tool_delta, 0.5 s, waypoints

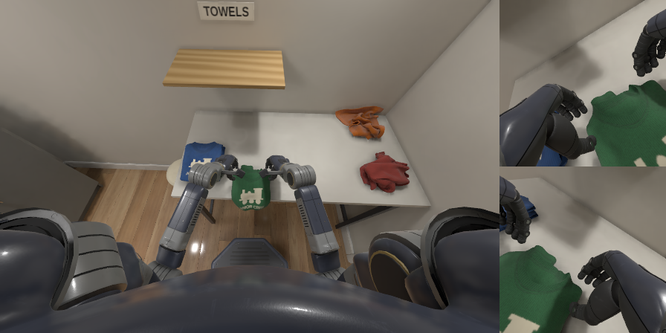R 86 641 341, -21 98 3, -7 -5 100, 40, tips 15 19 124, 21 75 126, 4 74 125, -13 75 121, -28 76 109. L -67 640 341, 21 98 3, -11 5 -99, 40, tips 15 -19 124, 21 -74 125, 4 -75 125, -12 -75 122, -27 -77 109. Base. Head 0 60. Camera 696, 0 87 50, 100 0 0

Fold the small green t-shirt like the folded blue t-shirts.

R494494537500500500501t500500500m500500500l500500500 L494506537500500499501t500500500i500501500m500500500r500500500l500500500 B500500500 E500499
